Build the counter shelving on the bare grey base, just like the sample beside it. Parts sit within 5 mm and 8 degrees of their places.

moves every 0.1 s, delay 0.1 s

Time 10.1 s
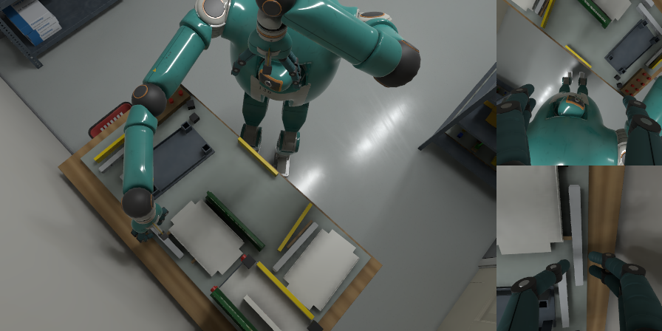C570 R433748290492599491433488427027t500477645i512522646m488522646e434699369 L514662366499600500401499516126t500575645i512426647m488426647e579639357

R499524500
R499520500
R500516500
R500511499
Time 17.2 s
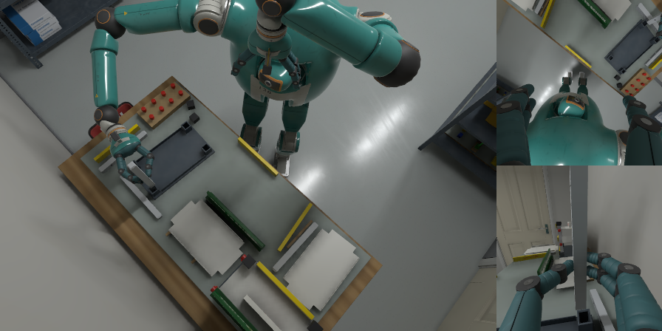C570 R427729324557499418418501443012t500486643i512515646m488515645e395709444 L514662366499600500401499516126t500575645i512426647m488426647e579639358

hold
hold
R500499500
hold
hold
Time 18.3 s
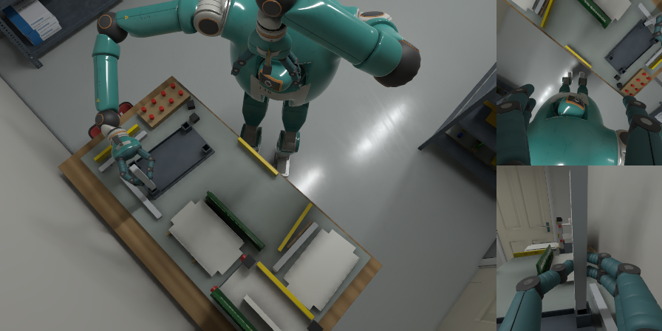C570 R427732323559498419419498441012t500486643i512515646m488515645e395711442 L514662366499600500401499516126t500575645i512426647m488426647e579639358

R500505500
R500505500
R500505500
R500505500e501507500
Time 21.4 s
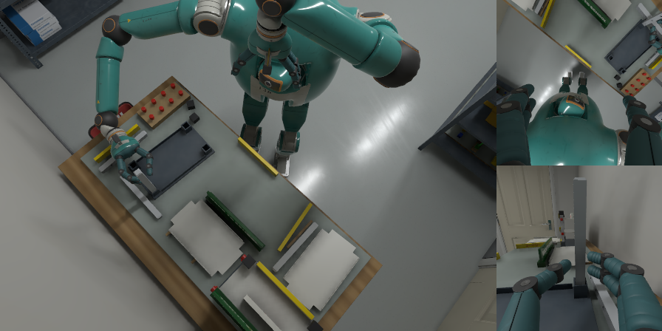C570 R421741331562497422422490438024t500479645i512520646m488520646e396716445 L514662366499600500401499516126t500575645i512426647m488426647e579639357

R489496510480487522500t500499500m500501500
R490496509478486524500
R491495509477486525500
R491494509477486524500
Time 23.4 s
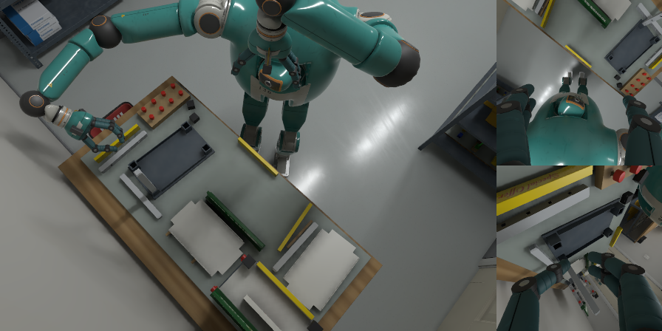C570 R401733353573566484557452567026t500478645i512521646m488521646e395701427 L514662365499600500401499516126t500575645i512426647m488426647e579639357

R492504509489468515500e503491481
R492505509489468515500e502484489
R492505509489469515500e500482494
R493507508489468515500e500485500
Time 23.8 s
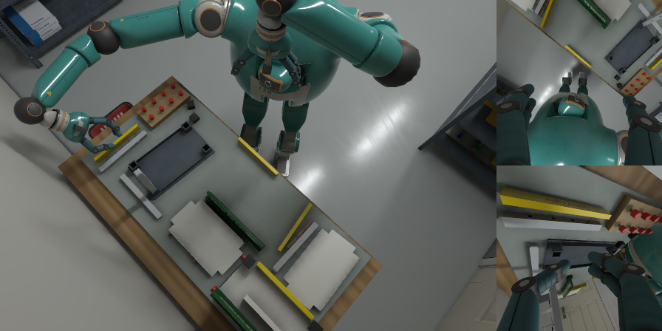C570 R397736357559580504527475593026t500478645i512521646m488521646e396696421 L514662366499600500401499516126t500575645i512426647m488426647e579639357

R494507507488468515500e499488507
R495509507488468515500
R495510508489469515500
R495509507489468515500
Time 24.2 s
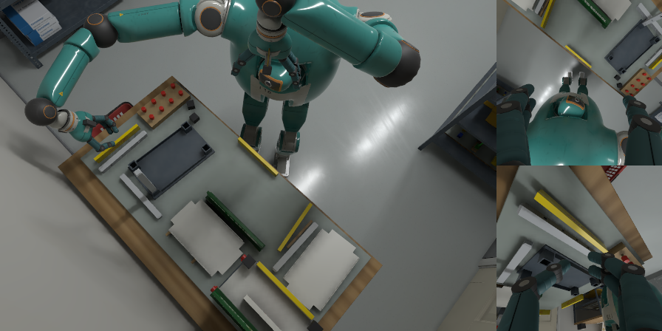C570 R394740361535593512483494598026t500478645i512521646m488521646e395691426 L514662366499600500401499516126t500575645i512426647m488426647e579639357

R496510506489468514500
R497511506488469514500
R498511505489472513500
R499509504492477511500
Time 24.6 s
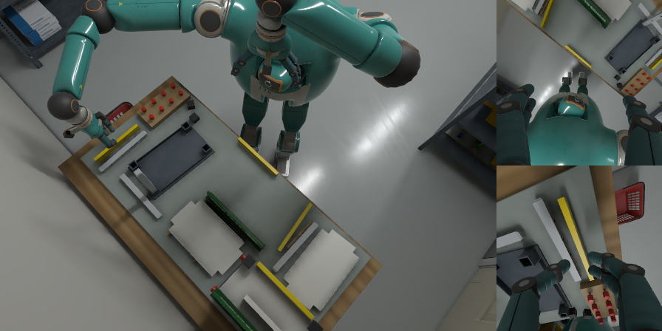C570 R392745363509599506442501581026t500478645i512521646m488521646e394685434 L514662366499600500401499516126t500575645i512426647m488426647e579639357

R500509502494483507500
R500508501496490504500
R499505501498495502500
hold
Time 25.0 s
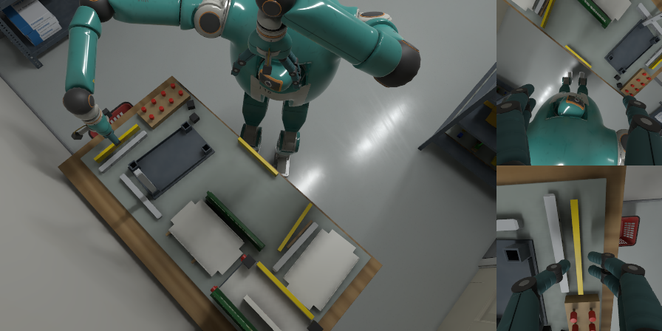C570 R391748364500600500428500569026t500478645i512521646m488521646e395682438 L514662366499600500401499516126t500575645i512426647m488426647e579639357

hold
hold
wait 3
R501504499t500502500i500499500m500499500
R501509499499501500500t500507498i500495499m500495499
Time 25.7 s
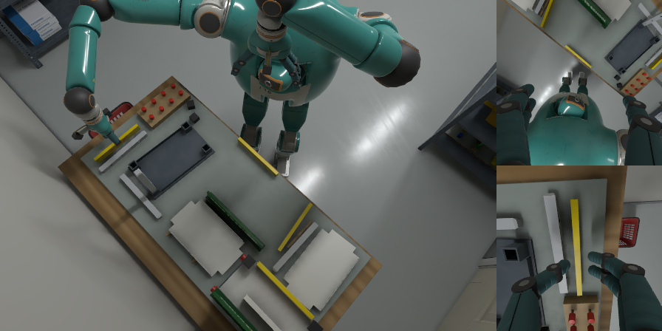C570 R391749364500600500428500570025t500479645i512521646m488521646e395682438 L514662366499600500401499516126t500575645i512426647m488426647e579639357

R502513499t500502500i500498500m500498500
R502515500t500507498i500494499m500494499
R501515499t500498501i500501501m500500501
R500513500
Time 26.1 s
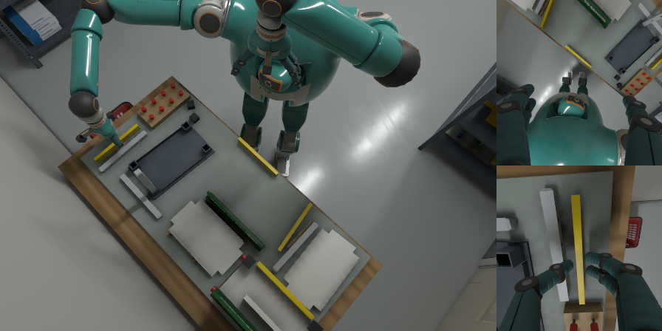C570 R392755363500600500429501570015t500484644i512516646m488516646e394685438 L514662366499600500401499516126t500575645i512426647m488426647e579639357

R500509500
R500506500i500501500m500501500
R500504500
hold
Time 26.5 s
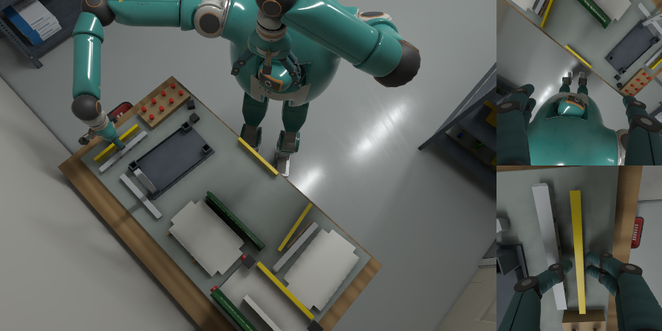C570 R392758363500600499429501570020t500481645i512518647m488518647e394686437 L514662366499600500401499516126t500575645i512426647m488426647e579639357

hold
hold
Rt500504500i500495500m500495500
hold
Rt500505500i500495500m500495500
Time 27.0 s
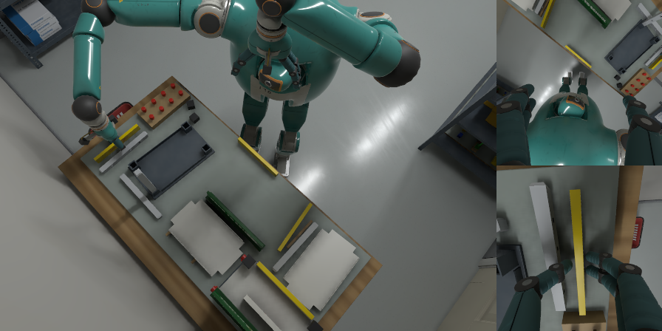C570 R392758363500600499429501570015t500483645i512515647m488515647e394686437 L514662366499600500401499516126t500575645i512426647m488426647e579639357

Rt500505500i500495500m500494500
Rt500505500i500495500m500494500
Rt500499500i500495500m500499500
Rt500503499i500498499m500497499
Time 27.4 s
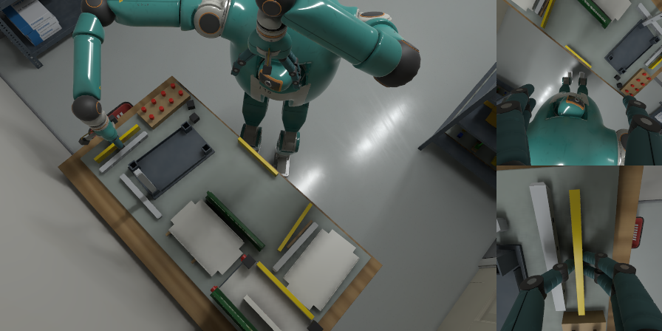C570 R392758363500600499429501570009t500486646i512512647m488512648e394686437 L514662366499600500401499516126t500575645i512426647m488426647e579639357

Rt500509496i500495497m500494497
R500499500t500514494i500492496m500490496
R500498500i500491496m500490495
R500491500
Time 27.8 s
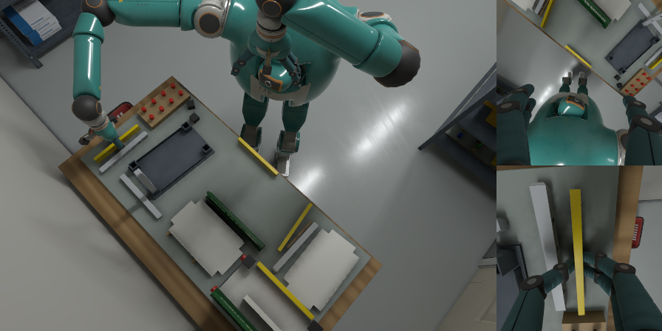C570 R392758363500600499429501570006t500488645i512511646m488511647e394686437 L514662366499600500401499516126t500575645i512426647m488426647e579639357

R502483500t500512495i500490496m500490496
R509473499
R518466499500501500500
R531465499500502500500
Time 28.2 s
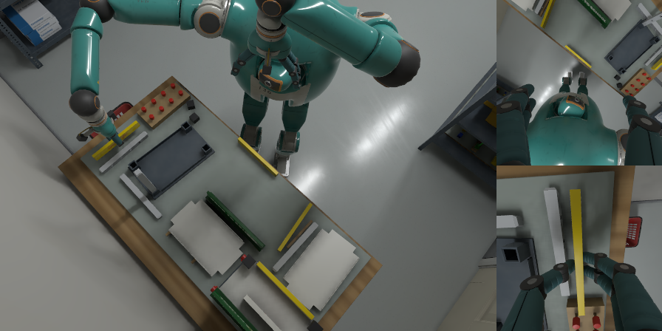C570 R396747363500600499429501571006t500488645i512511646m488511647e395681438 L514662366499600500401499516126t500575645i512426647m488426647e579639357

R543468499500503500500
R551484500501503500500
R553500500501503500500
R545516499
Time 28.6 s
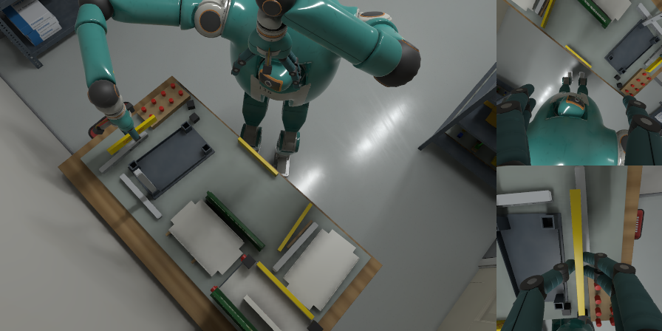C570 R416739363499600500432500573006t500488645i512511646m488511647e395682435 L514662366499600500401499516126t500575645i512426647m488426647e579639357

R535524499500502499500
R522523500
R511518501
R504511500
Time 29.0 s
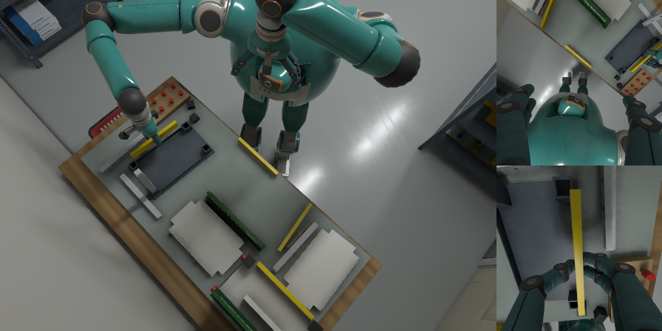C570 R427748363500600500434500575006t500488645i512511646m488511647e394690430 L514662366499600500401499516126t500575645i512426647m488426647e579639357

hold
hold
hold
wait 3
R500501500501500500500
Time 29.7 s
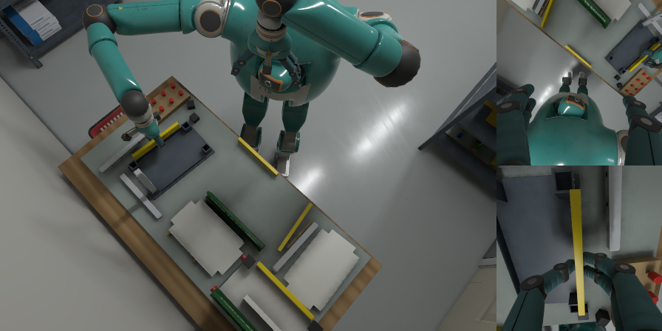C570 R427750363500600500434500575006t500488645i512511646m488511647e394690430 L514662366499600500401499516126t500575645i512426647m488426647e579639357

R500502500501500501500
R500503500501500501500
R500504501501500501500
R500504501
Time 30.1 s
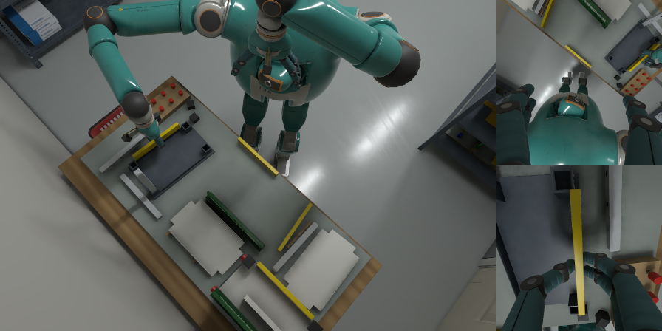C570 R427751363499600501434499575006t500488645i512511646m488511647e395691429 L514662366499600500401499516126t500575645i512426647m488426647e579639357

R501504500501500501500
R501505500
R500505500
R500505500
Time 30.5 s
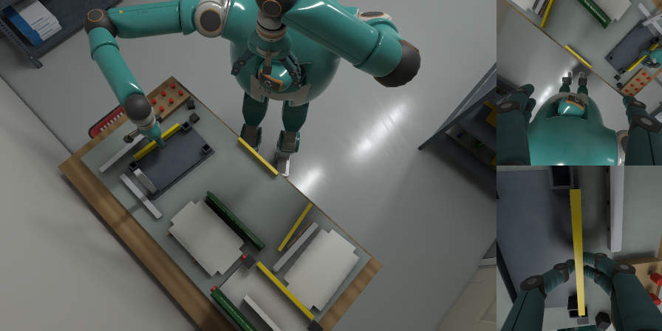C570 R428753363498600502434497575006t500488645i512511646m488511647e395693428 L514662366499600500401499516126t500575645i512426647m488426647e579639357

R500506500
R500506500
R500506500
R500504500
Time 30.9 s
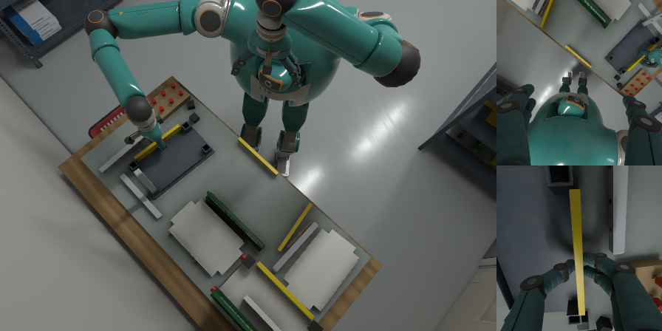C570 R428755363498600502434497575006t500488645i512511646m488511647e395694428 L514662366499600500401499516126t500575645i512426647m488426647e579639357

hold
hold
hold
hold
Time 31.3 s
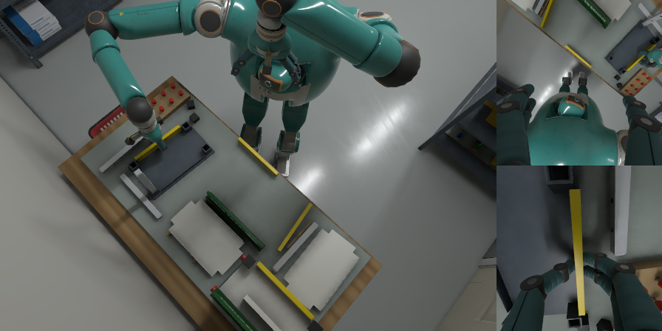C570 R428756363498600502434497575006t500488645i512511646m488511647e395694428 L514662366499600500401499516126t500575645i512426647m488426647e579639357

hold
Rt500506497i500495498m500495498
Rt500499500i500499500m500499500
Rt500499500i500502500m500502500
Rt500498500i500503500m500503500
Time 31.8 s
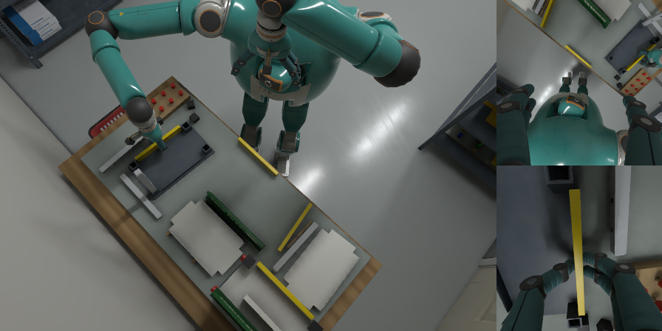C570 R428756363498600502434497575008t500486645i512511647m488511647e395694428 L514662366499600500401499516126t500575645i512426647m488426647e579639357

Rt500497500i500504500m500504500
Rt500492500i500508500m500508500
R500496500m500508500
R500491500
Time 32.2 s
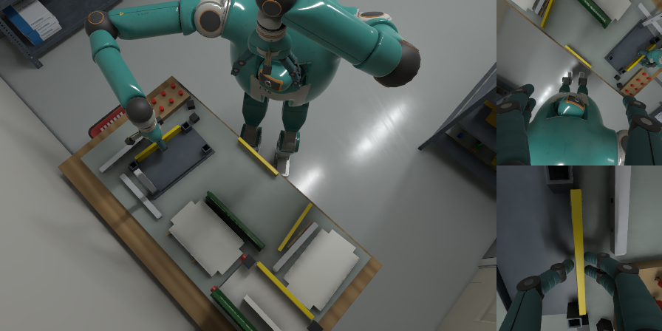C570 R428756363498600502434497575020t500481645i512518647m488518647e395694428 L514662366499600500401499516126t500575645i512426647m488426647e579639357

R500484500i500503500
R500479500500502500500
R498481499500511500500
R495487499500521500500
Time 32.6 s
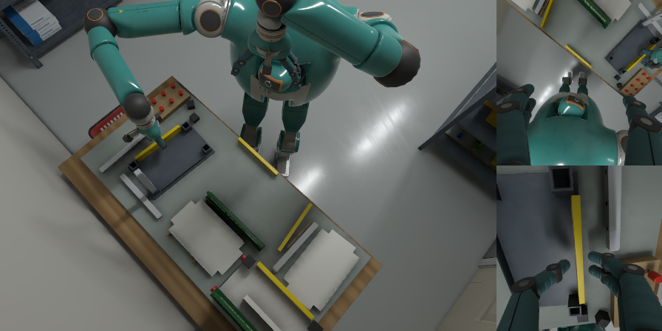C570 R427748363498600502436497577027t500478645i512521647m488522647e395691429 L514662366499600500401499516126t500575645i512426647m488426647e579639358

R492491498500529500500
R489493497500533501500
R488495497500534501500
R488497498499535501500
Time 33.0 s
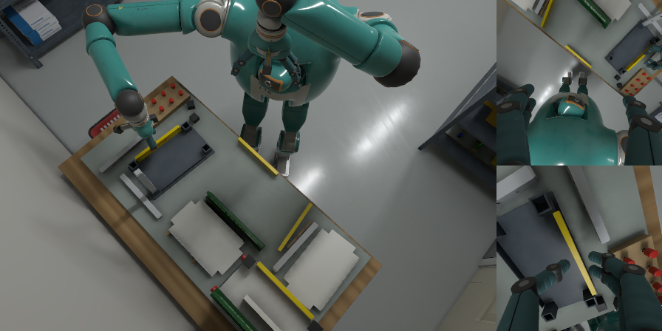C570 R424745362499600503475497597027t500478645i512522647m488522647e395689429 L514662366499600500401499516126t500575645i512426647m488426647e579639357

R487498498499535501500
R487498497500534501500
R487498497500534500500
R487499497499534501500
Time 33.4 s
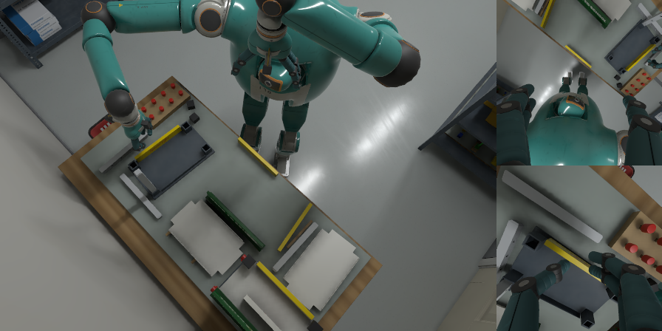C570 R418744361500600503526497596027t500478645i512522647m488522647e395687430 L514662366499600500401499516126t500575645i512426647m488426647e579639357

R487500497499535501500
R487500497499535501500
R487501497500534501500
R487501497500534501500
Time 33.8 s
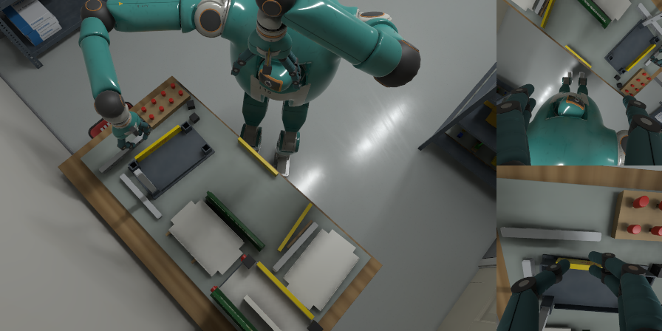C570 R412743360500600502571498571027t500478645i512522647m488522647e395687431 L514662366499600500401499516126t500575645i512426647m488426647e579639357

R487501497500534501500
R487502498499534501500
R487503498499534501500
R487503497499534501500
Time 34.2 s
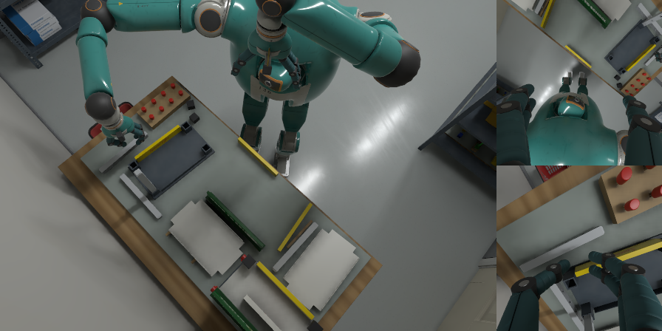C570 R407744359501600501596499526027t500478645i512522647m488522647e395686432 L514662366499600500401499516126t500575645i512426647m488426647e579639357

R488503497500535500500
R488504497500535500500
R488505497499534501500
R489506498499533501500
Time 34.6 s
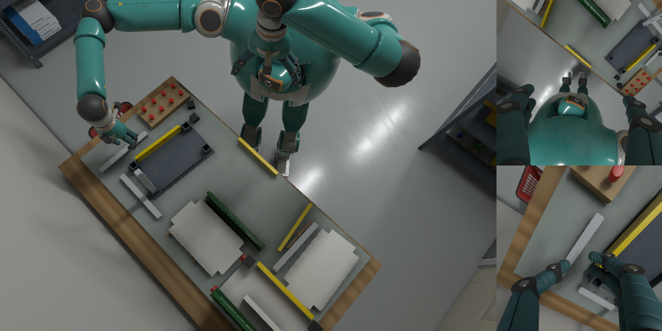C570 R401746357501600501597499475027t500478645i512522647m488522647e395687432 L514662366499600500401499516126t500575645i512426647m488426647e579639357

R491507499500530501500
R494507499500526501500
R496507499500519501500
R497506499500512500500
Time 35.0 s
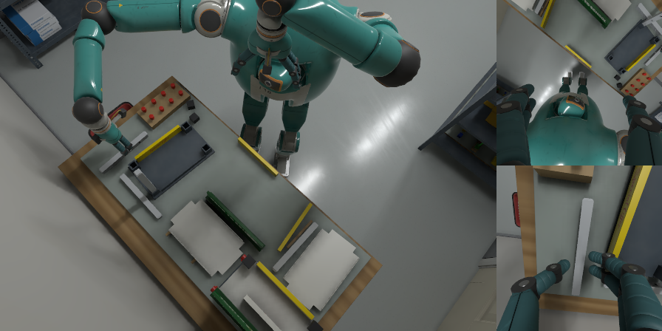C570 R398749357500600500578500437027t500478645i512522647m488522647e394688431 L514662366499600500401499516126t500575645i512426647m488426647e579639357

R499504500500506500500
R500501500
hold
hold
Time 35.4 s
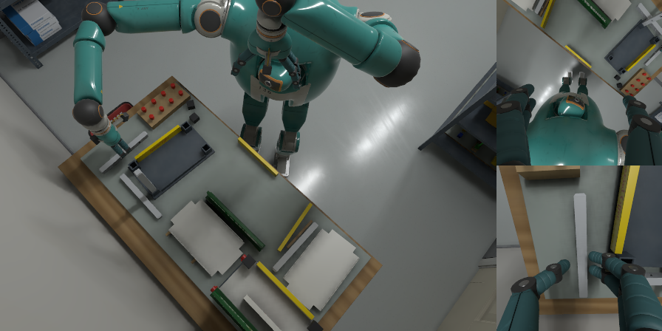C570 R397750356500600500573500431027t500478645i512522647m488522647e394689431 L514662366499600500401499516126t500575645i512426647m488426647e579639357

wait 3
R501504500
R503508500499500501500
R504512499
R503514499500501501500
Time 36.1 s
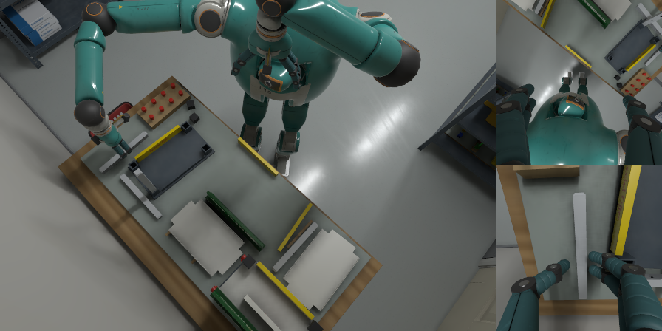C570 R398752356499600500573500431027t500478645i512522647m488522647e394690431 L514662366499600500401499516126t500575645i512426647m488426647e579639357

R502514500
R501512500
R500509500
R499506500
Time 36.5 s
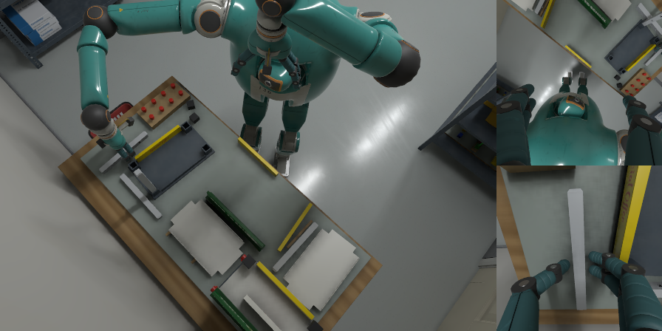C570 R399758356499600500572501431027t500478645i512522647m488522647e394692431 L514662366499600500401499516126t500575645i512426647m488426647e579639357

R499503500
hold
hold
hold
